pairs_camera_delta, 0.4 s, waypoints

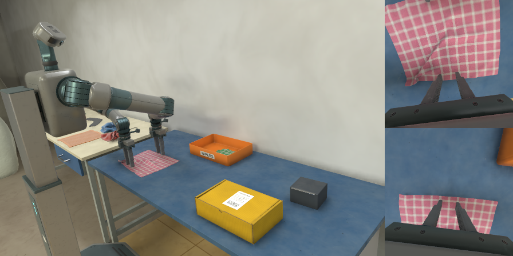R -208 158 1924, 11 95 31, 63 17 -76, 43. L -380 220 1799, 11 94 31, 63 18 -75, 43. Base. Camera 751, -11 -95 -31

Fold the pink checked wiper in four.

R: position x=+2 y=+17 z=+6 | L: position x=+6 y=+17 z=+1 | base forward=+0 left=+0 turn_left=+0.0
